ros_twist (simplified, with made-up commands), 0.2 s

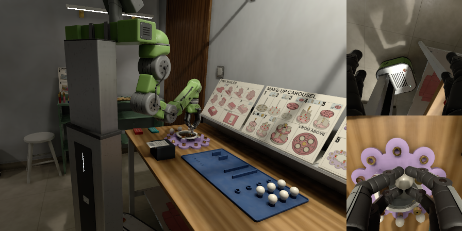R 462 -184 134, 0 -1 -100, -87 50 0, 1, tips 19 -7 145, 18 9 147, -18 9 146, -18 -10 147. L 269 564 151, 0 0 -100, 95 -31 0, 126, tips 18 74 147, 18 -74 147, -18 -74 147, -18 74 147. Base. Camera -663 -861 539, 78 57 -25, 60 -80 4

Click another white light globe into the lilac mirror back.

right_twist: {linear: {x: -0.026, y: 0.241, z: 0.003}, angular: {x: -0.01, y: 0.00, z: -0.05}}
right_gripper: {position: 0.000}
right_thumb: {thumb_x: 0.000, thumb_y: 0.000, thumb_z: 0.000}
right_index: {index_x: 0.000, index_y: 0.000, index_z: 0.000}
right_middle: {middle_x: 0.000, middle_y: 0.000, middle_z: 0.000}
right_ring: {ring_x: 0.000, ring_y: 0.000, ring_z: 0.000}
left_twist: {linear: {x: -0.001, y: 0.002, z: -0.001}, angular: {x: 0.00, y: 0.00, z: 0.00}}
left_gripper: {position: 0.126}
left_thumb: {thumb_x: 0.000, thumb_y: 0.000, thumb_z: 0.000}
left_index: {index_x: 0.000, index_y: 0.000, index_z: 0.000}
left_middle: {middle_x: 0.000, middle_y: 0.000, middle_z: 0.000}
left_ring: {ring_x: 0.000, ring_y: 0.000, ring_z: 0.000}
cmd_vel: {linear: {x: 0.000, y: 0.000}, angular: {z: 0.00}}
